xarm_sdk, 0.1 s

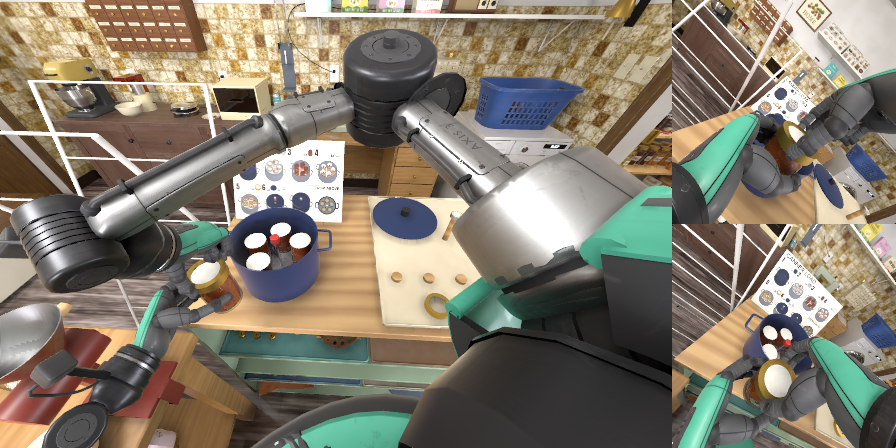R 394 24 265, 1 -3 -100, 83 -56 2, 60, tips 25 6 124, 23 82 125, 5 80 124, -10 43 56, -22 42 51. L 391 23 224, 13 -98 -13, -99 -13 0, 60, tips 15 -11 124, 21 -86 126, 4 -86 126, -13 -86 122, -29 -81 109. Base. Head -32 42. Camera 77 -44 598, 62 -39 -68, -52 -85 1
right.set_servo_cartesian([394.5, 23.7, 264.8, 178.8, 1.1, 55.7])
right.set_gripper_position(534)
right.move_thumb(24.9, 5.8, 124.4)
right.move_index(22.7, 82.3, 125.5)
right.move_middle(4.9, 79.7, 124.4)
right.move_ring(-10.0, 42.8, 55.9)
right.move_little(-21.9, 41.8, 51.0)
left.set_servo_cartesian([391.1, 23.1, 224.1, -177.7, -82.8, -84.8])
left.set_gripper_position(534)
left.move_thumb(15.1, -10.7, 124.2)
left.move_index(20.8, -86.0, 125.6)
left.move_middle(3.5, -86.1, 126.0)
left.move_ring(-12.7, -85.8, 121.8)
left.move_little(-28.9, -81.2, 108.7)
base.move(0.0, 0.0, 0.0)
head.move(-31.5, 42.3)

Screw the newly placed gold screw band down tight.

right.set_servo_cartesian([394.4, 24.0, 265.6, 178.4, 0.9, 56.1])
right.set_gripper_position(405)
right.move_thumb(21.4, 44.7, 117.4)
right.move_index(22.1, 63.7, 122.8)
right.move_middle(5.9, 67.6, 121.9)
right.move_ring(-10.3, 42.2, 56.1)
right.move_little(-21.4, 41.4, 51.0)
left.set_servo_cartesian([390.2, 23.7, 223.1, -178.5, -82.8, -83.8])
left.set_gripper_position(593)
left.move_thumb(15.1, -4.1, 124.2)
left.move_index(20.8, -91.0, 125.6)
left.move_middle(3.5, -91.6, 126.0)
left.move_ring(-12.6, -91.8, 121.8)
left.move_little(-29.0, -88.6, 108.2)
base.move(-0.1, 0.0, 0.0)
